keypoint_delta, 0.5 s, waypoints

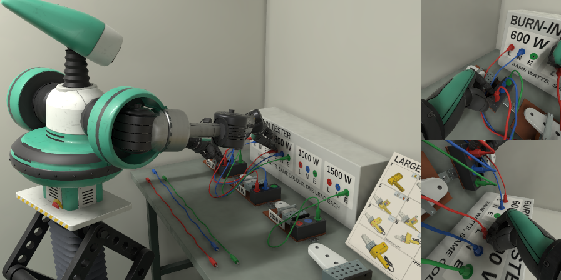R 225 633 1653, 73 66 18, -37 16 91, 0, tips 14 41 122, 16 58 125, 6 44 73, -10 40 65, -22 39 59. L 33 694 1682, 63 77 -10, -14 -2 -99, 0, tips 12 -40 122, 16 -57 125, 7 -43 66, -10 -41 59, -22 -41 54. Base. Camera 1559, -1 34 94, 100 2 0

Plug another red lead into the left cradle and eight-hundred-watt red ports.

R502504497504499491497502510t501489502i499507500m500500500r500500500l500500500 L513489495483512496485512514t504510502i499493501m499500508r500501506l501502505 B500500500
